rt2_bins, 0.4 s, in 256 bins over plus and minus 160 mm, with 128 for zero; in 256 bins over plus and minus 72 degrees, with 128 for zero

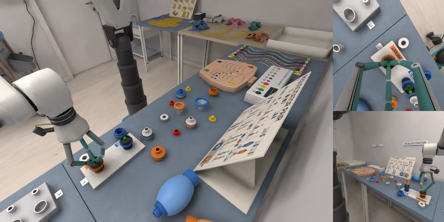R 424 -500 68, 0 0 -100, -34 94 0, 7, tips 0 -9 199, 9 5 199, -8 5 199. Base. Camera 823 -538 540, -52 54 -67, 76 65 -6

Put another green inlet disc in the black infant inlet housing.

0 129 128 129 128 128 128 240 128 119 131 141 134 133 116 135 133 128 128 128
